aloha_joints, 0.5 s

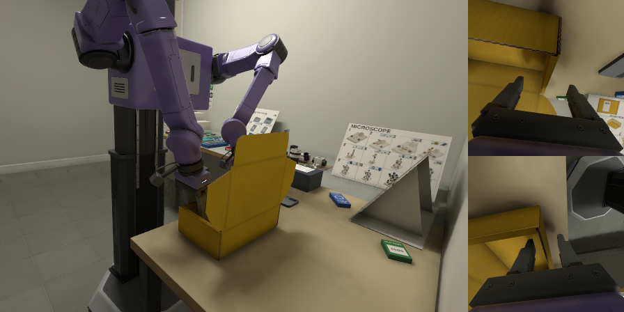R joints 119 10 14 114 -24 -6 -60, 405 -145 794, 2 25 -97, -100 10 0, 45. L joints 108 0 37 107 -123 -58 147, 499 18 833, 63 -7 -77, 11 99 0, 86. Torso joints 783. Base. Camera 829 -576 1106, -58 78 -25, 79 61 9
[1.888, -0.001, 0.642, 1.871, -2.149, -1.018, 2.565, 0.91, 2.075, 0.183, 0.240, 1.993, -0.412, -0.111, -1.053, 0.48, 0.783, 0.000, 0.000, 0.000]

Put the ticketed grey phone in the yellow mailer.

[2.098, 0.152, 0.565, 1.929, -1.656, -0.664, 1.904, 1.00, 2.242, 0.256, 0.233, 2.086, -0.391, -0.208, -1.036, 0.48, 0.783, 0.000, 0.000, 0.000]
